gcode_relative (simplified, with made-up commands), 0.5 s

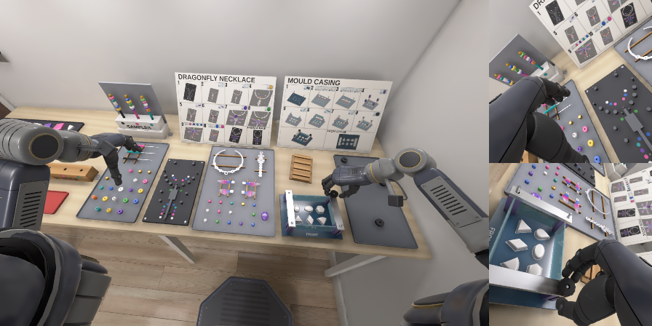R 446 -275 83, 0 0 -100, 28 96 0, 28, tips 15 25 124, 24 68 126, 6 68 125, -10 40 66, -21 39 59. L 403 368 230, 0 0 -100, -100 0 0, 96, tips 15 12 123, 21 -106 124, 4 -106 125, -13 -107 122, -28 -104 102. Base. Camera 106 6 665, 60 5 -79, 9 -100 0

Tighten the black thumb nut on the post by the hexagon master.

T1 G91 G1 X1.5 Y0.1 Z-0.7 A-0.1 B0.0 C58.4 S28.6
